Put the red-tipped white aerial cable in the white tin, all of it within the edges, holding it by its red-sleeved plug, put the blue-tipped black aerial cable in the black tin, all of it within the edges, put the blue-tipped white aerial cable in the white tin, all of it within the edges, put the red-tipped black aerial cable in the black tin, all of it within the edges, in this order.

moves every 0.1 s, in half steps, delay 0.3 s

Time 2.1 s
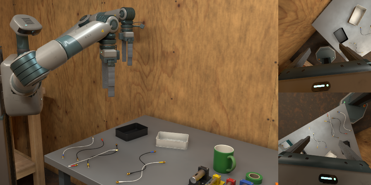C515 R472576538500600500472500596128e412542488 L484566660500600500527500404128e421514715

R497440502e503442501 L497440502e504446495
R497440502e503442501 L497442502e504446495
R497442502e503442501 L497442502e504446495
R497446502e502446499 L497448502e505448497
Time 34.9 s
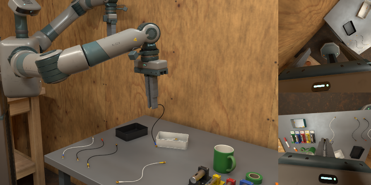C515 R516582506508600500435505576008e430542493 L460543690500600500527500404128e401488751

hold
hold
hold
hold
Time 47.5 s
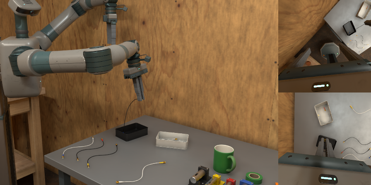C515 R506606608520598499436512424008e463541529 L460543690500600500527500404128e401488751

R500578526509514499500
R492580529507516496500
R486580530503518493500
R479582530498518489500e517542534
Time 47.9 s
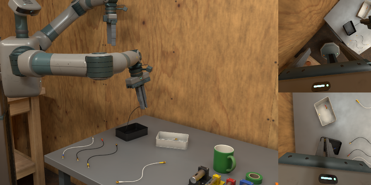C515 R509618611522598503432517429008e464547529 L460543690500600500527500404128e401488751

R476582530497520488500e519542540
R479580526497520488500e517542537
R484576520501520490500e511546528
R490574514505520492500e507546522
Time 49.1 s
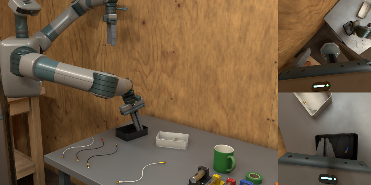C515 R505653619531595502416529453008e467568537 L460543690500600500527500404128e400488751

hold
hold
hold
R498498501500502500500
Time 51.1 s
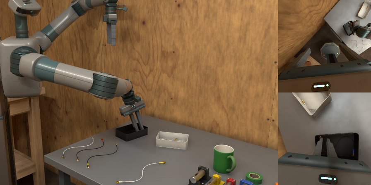C515 R505654619531595502416529454018e467569537 L460543690500600500527500404128e401488751

R470384493500504504500e499438487
R435416487502508511500e493450478
R400456479501514516500e489476476
R379492471501516521500e485494469
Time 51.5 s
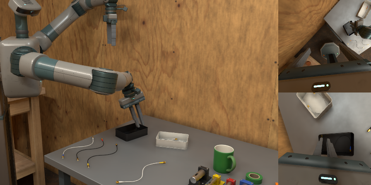C515 R505641619531595503416529454018e467564535 L460543690500600500527500404128e401488751

R369510470501518523503e485510474
R365520468501518523500e483518470
R365522468501518523500e484516475
R365524468501518523500
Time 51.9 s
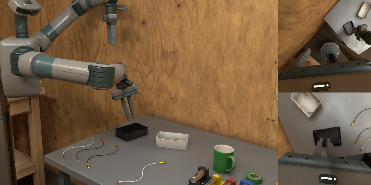C515 R490633615524597502411522461018e465558531 L460543690500600500527500404128e401488751

R365526468499520524500
R363526469499520524500
R369522470498520523500
R377520472497518521500
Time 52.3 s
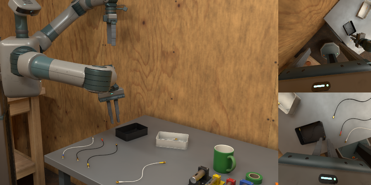C515 R469637610512599501405512470021e462560526 L460543690500600500527500404128e401488751

R399516477498514518500
R433510484
hold
hold
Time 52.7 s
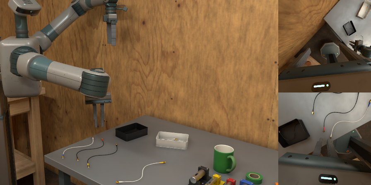C515 R452640606502600499402502479021e460564523 L460543690500600500527500404128e401488751

hold
hold
R497518502
R497538502501500497500
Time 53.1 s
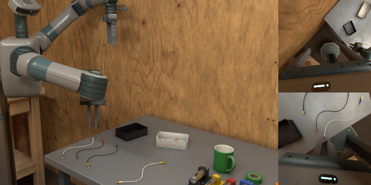C515 R443642604496600499402496483021e459566521 L460543690500600500527500404128e401488751

R497558502501500494500
R498566501503498493500
R498562501e495532503
R498550501502498496500
R498530501
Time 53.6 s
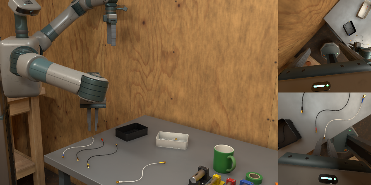C515 R443645604497600499402496483021e458569522 L460543690500600500527500404128e401488751

R498514501501500497500
hold
R498500501499500498479
hold
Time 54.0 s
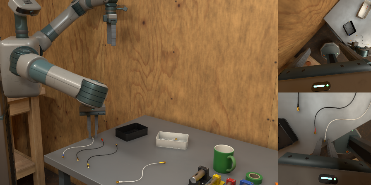C515 R443655604499600500402499482021e457573522 L460543690500600500527500404128e401488751

hold
hold
hold
hold
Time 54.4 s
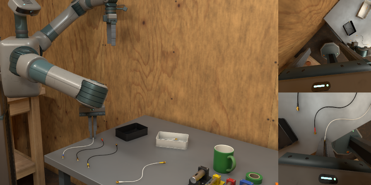C515 R443656604500600500402500482008e458574522 L460543690500600500527500404128e401488751

R498490501500502500500
R501478502
R505458504502504499500
R508440505501506497500
R510420508501508497500
R513404509501510497500
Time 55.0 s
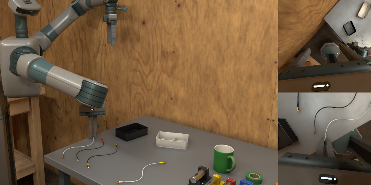C515 R444655604500600500402500482008e458573522 L460543690500600500527500404128e401488751

R515386509502510496500
R518374510502512496500
R518364510502512496500
R519360511502514496500e506410506 Le504504500
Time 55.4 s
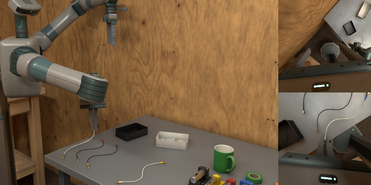C515 R445644605501600500401502486008e459567522 L460543690500600500527500404128e401488751

R524360511502514496500
R529360512502514496500
R540366510502514496500
R549374509502516496500
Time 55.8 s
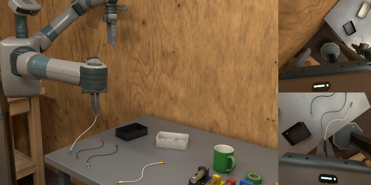C515 R449624606504600502400504493008e459555521 L460543690500600500527500404128e401488751

R563386505502516496500
R575398502503516493500
R590414499503516493500
R605430497503516493500e498474504
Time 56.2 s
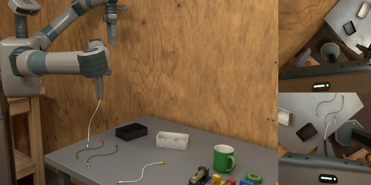C515 R454605608506600503400506500008e459542522 L460543690500600500527500404128e401488751

R617448493503516493500
R628462491503514493500
R634476490503514493500
R637486488503514493500
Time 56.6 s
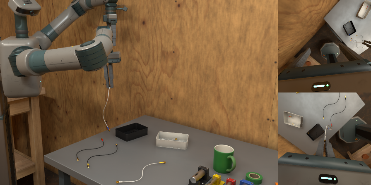C515 R468588608509600504401508510008e458536522 L460543690500600500527500404128e401488751

R639494487503514493500
R641498486505514492500e517506527
R641500486505514492500e520506530
R642502487503514493500e523504540
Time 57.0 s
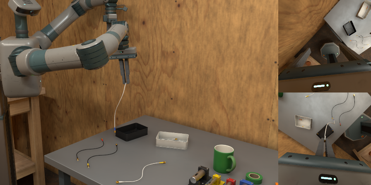C515 R487583607511599505402510517008e459536524 L460543690500600500527500404128e401488751

R642500487503514493500e526502548
R640502488503514493500
R630502488502512492500
R618502491502512492500
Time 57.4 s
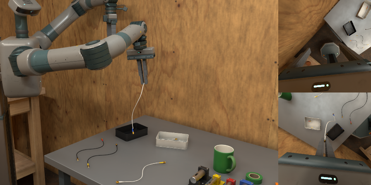C515 R512582604513599507404511526008e462537528 L460543690500600500527500404128e401488751

R601500490502510492500
R583500492501508494500
R563500495501506494500
R547500496
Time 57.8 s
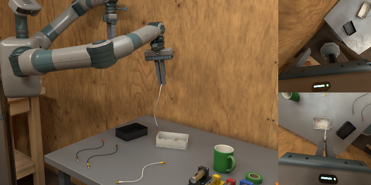C515 R533583602516598508406512533008e466537537 L460543690500600500527500404128e401488751

R528500499501504497500
hold
hold
hold
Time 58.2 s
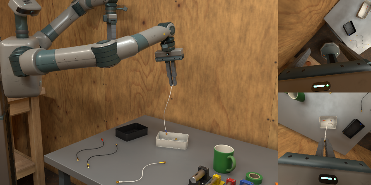C515 R545583601518598508408514536008e469537543 L460543690500600500527500404128e401488751

hold
hold
hold
hold
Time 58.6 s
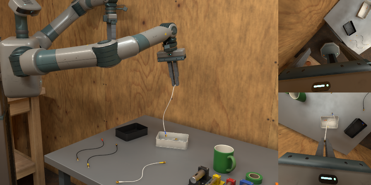C515 R547583601519598508408514538008e469537544 L460543690500600500527500404128e401488751

hold
hold
hold
hold
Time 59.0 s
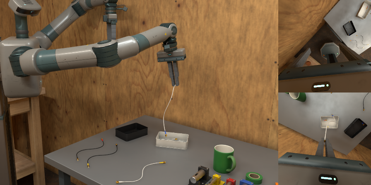C515 R547583601519598508408514538008e469537544 L460543690500600500527500404128e401488751

hold
hold
hold
hold
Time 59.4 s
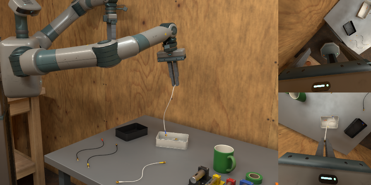C515 R547583601519598508408514538008e469537544 L460543690500600500527500404128e401488751

hold
hold
hold
hold
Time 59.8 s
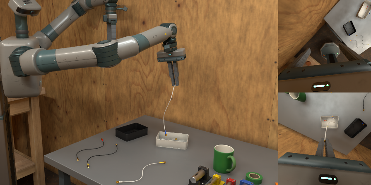C515 R547583601519598508408514538008e469537544 L460543690500600500527500404128e401488751

hold
hold
hold
hold
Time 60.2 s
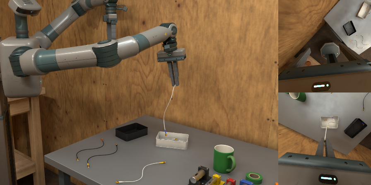C515 R547583601519598508408514538008e469537544 L460543690500600500527500404128e401488751

hold
hold
hold
hold
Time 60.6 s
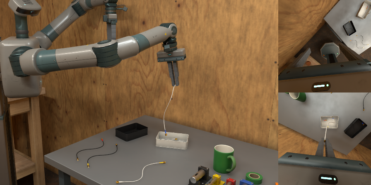C515 R547583601519598508408514538008e469537544 L460543690500600500527500404128e401488751

hold
hold
hold
hold
hold
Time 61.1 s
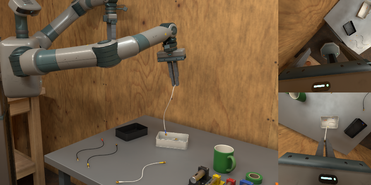C515 R547583601519598508408514538008e469537544 L460543690500600500527500404128e401488751

hold
hold
hold
hold
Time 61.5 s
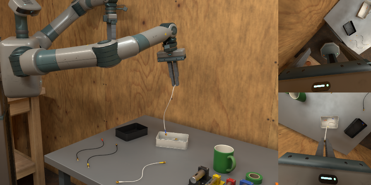C515 R547583601519598508408514538008e469537544 L460543690500600500527500404128e401488751

R493520504504498500500
R493542507507496500500
R491560508509494499500e500538481
R494564506509494499500e497536481
R500564504507496496500
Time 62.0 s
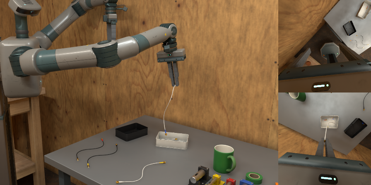C515 R547585601519598509408514537008e469538544 L460543690500600500527500404128e401488751

R512564504504496495500
R532560505502496492500
R551558505498498489500
R558560505498498489500
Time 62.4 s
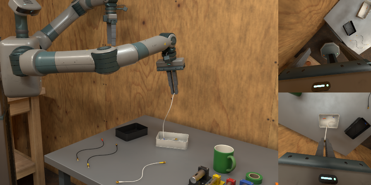C515 R547595602519597514407513535008e468543540 L460543690500600500527500404128e401488751

R554562503498496489500
R542572499498492489500
R533580496501488490500
R522588493501484490500e503546505
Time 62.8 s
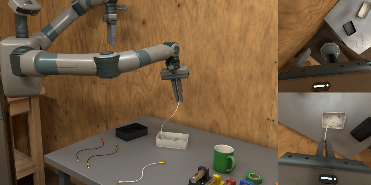C515 R555605603523596514407517534008e470549543 L460543690500600500527500404128e401488751

R515590490502482492500
R504588483499484491500
R494588475499486491500
R482584469499486491500
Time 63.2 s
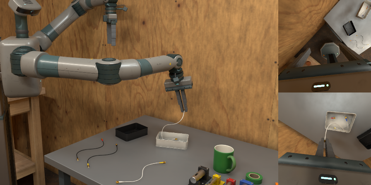C515 R561618602527595516406522527008e471555545 L460543690500600500527500404128e401488751

R476582463501488490500
R477576467501488490500
R482572476501488490500
R489564486502486492500
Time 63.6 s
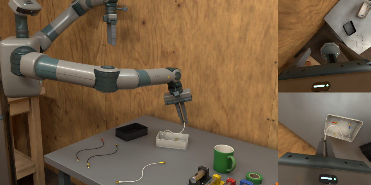C515 R561631599529594517406526520008e469563541 L460543690500600500527500404128e401488751

R494558494502486492500
R498552497502486492500e492528495
R499546498503488491500e496522498
R500530500502490492500e498516501
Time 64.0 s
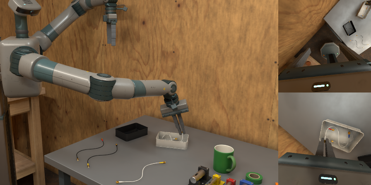C515 R558643594533592520406530514008e465570534 L460543690500600500527500404128e401488751

R498516501
hold
hold
hold
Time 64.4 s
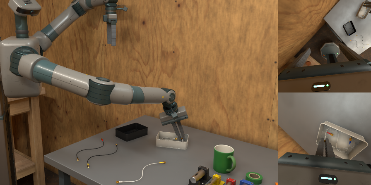C515 R558652594536590524407535507008e464573532 L460543690500600500527500404128e401488751

hold
hold
hold
hold
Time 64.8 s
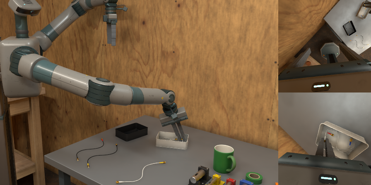C515 R558653594536590524407536506008e463574532 L460543690500600500527500404128e401488751

hold
hold
hold
hold
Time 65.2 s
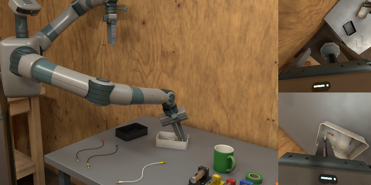C515 R558653594536590524407536506008e463574532 L460543690500600500527500404128e401488751

hold
hold
hold
hold
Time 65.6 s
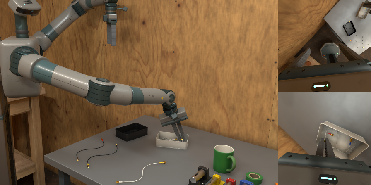C515 R558653594536590524407536506008e463574532 L460543690500600500527500404128e401488751

hold
R497496499500500500510
hold
hold
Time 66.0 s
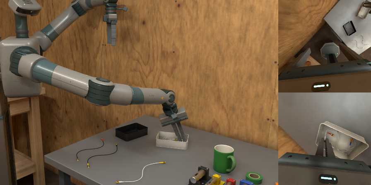C515 R558653594536590524407536506008e463574532 L460543690500600500527500404128e401488751

hold
R497496502
R497470502
R497434502
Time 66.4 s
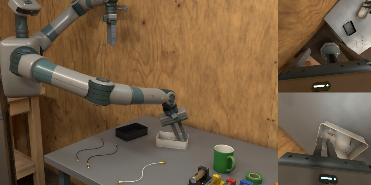C515 R558652594536590524407535506018e463574532 L460543690500600500527500404128e401488751

R489398502498500501500
R476378504497498502500
R443396504493496504500
R408432505491492508500e481460460
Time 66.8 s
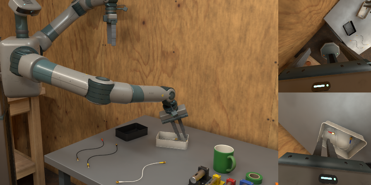C515 R558647594536590524407535506018e463572531 L460543690500600500527500404128e401488751

R378474507488490510500e476474456
R362498508487488513500e475480457
R355510508487488513500
R353514509487486513503
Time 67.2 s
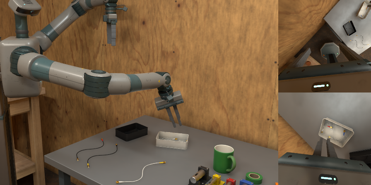C515 R549632594533592522406534503018e461565526 L460543690500600500527500404128e401488751

R353518509486486516500
R352518507486486516500
R352518507486486516500
R352516507488486515500
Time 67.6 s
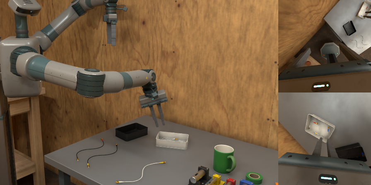C515 R527634595527595517404528494021e457562518 L460543690500600500527500404128e401488751

R353516509488486515500e491500489
R353516509488488515500e493496490
R353516509488486518500
R353516509488486518500
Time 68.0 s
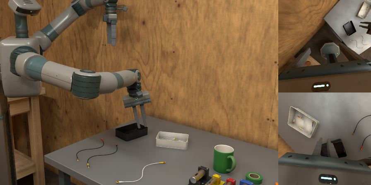C515 R504636596519598512403520485021e453562513 L460543690500600500527500404128e401488751

R353516509488486518500
R353516509489486516500
R360516507489488516500
R371514507491488515500
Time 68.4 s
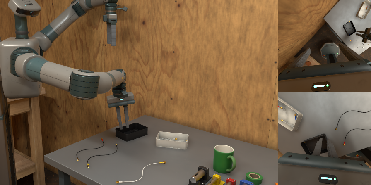C515 R482639597510599506403512477021e452562512 L460543690500600500527500404128e401489751

R403510505493490512500
R443504504495494508500
hold
hold
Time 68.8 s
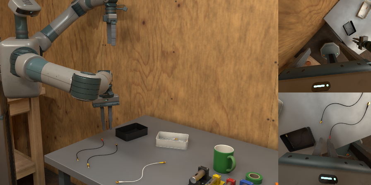C515 R460641598503600501404503471021e453564513 L460543690500600500527500404128e401489750

hold
hold
hold
hold
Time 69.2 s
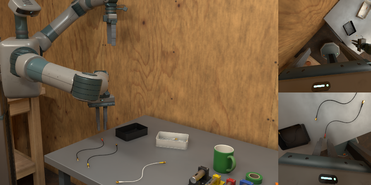C515 R456642598500600500405500469021e454565514 L460543690500600500527500404128e401489750

hold
R498500504
hold
hold
R498498501
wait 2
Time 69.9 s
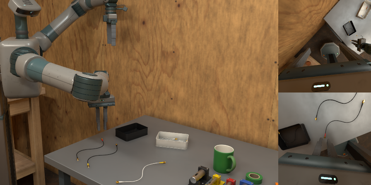C515 R456642599500600500405500469021e454565515 L460543690500600500527500404128e401489750

R497516499
R497536499
R496556500e500522504
R496564500e500528507
R496560500
R498550501
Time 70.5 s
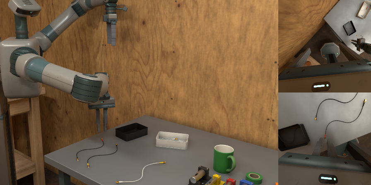C515 R456645599500600500405500469021e454566515 L460543690500600500527500404128e401489750

R498532501
hold
hold
R497500499500500500479
